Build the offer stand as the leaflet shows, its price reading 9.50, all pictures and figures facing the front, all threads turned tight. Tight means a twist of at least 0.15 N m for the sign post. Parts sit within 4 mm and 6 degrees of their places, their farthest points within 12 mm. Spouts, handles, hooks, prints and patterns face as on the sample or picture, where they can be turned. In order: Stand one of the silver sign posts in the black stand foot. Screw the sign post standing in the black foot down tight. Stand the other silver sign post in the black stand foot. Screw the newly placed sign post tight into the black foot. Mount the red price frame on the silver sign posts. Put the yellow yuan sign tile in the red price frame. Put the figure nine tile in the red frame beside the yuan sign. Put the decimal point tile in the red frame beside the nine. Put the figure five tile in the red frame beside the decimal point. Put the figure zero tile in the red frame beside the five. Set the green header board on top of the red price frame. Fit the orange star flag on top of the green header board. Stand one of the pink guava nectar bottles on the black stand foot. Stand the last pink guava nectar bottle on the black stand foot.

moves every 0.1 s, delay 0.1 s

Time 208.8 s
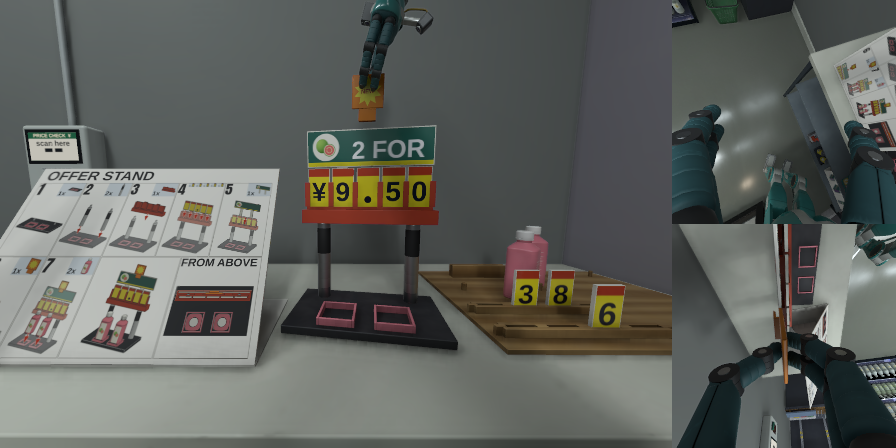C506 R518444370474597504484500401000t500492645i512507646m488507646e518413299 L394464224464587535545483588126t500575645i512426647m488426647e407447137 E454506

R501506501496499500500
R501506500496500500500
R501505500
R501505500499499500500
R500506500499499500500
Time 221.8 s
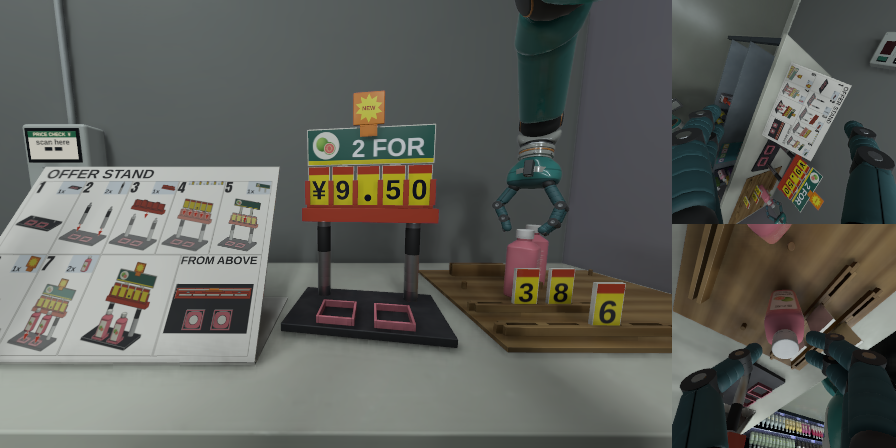C506 R603517374483597486561499421046t500468645i512531647m488531647e569434329 L401453233487575565467435568126t500575645i512426647m488426647e411448130 E454506

hold
R499500500
hold
Rt500504500i500496500m500496500
Rt500505500i500495500m500495500
R499500500i500495500
Rt500505500i500495500m500495500
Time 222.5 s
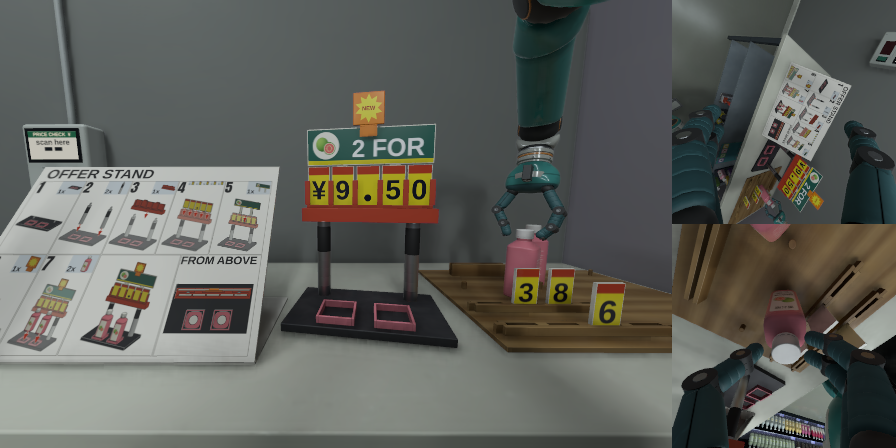C506 R603518374483598486561499421041t500470645i512529647m488528647e569434329 L401453233487575565467435568126t500575645i512426647m488426647e411448130 E454506

Rt500505500i500495500m500495500
Rt500505500i500495500m500495500
Rt500505500i500495500m500495500
Rt500505500i500495500m500495500
Rt500505500i500500499m500495500
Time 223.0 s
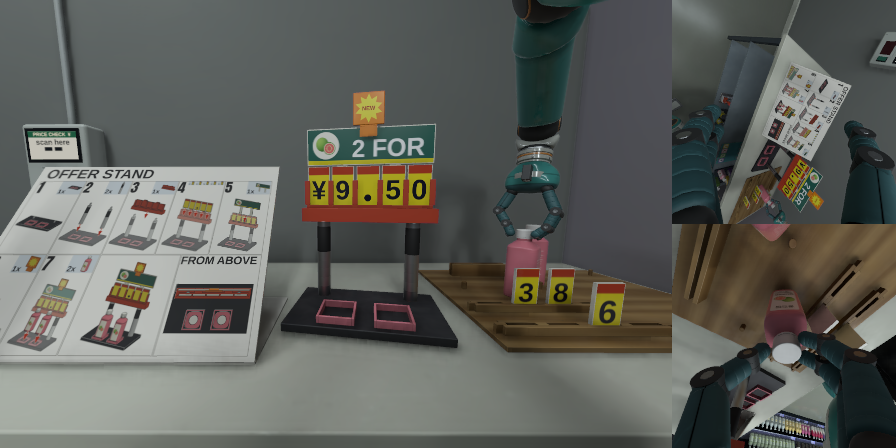C506 R603518374483598486561499421028t500477645i512522647m488522647e569433329 L401453233487575565467435568126t500575645i512426647m488426647e411448130 E454506

Rt500499500i500501500m500495500
R500500501t500503499i500496499m500498499
Rt500510496i500488497m500492497
Rt500514495m500491497
Rt500514495i500489497m500490497
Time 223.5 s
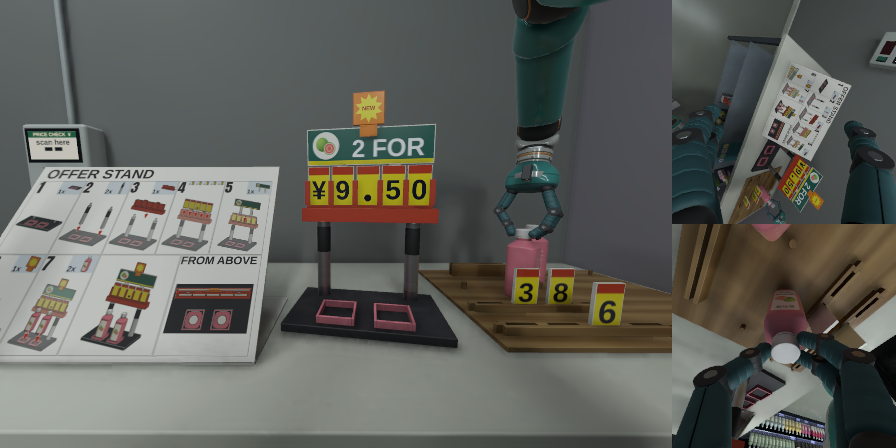C506 R603518374483597486561499421023t500480645i512521646m488518646e569434329 L401453233487575565467435568126t500575645i512426647m488426647e411448130 E454506

R500499500t500515494i500488496m500490496
R500492500
R499481500
R498465500500506500500t500516493i500486495m500488495
R497450498500513500500t500518492i500484495m500486495
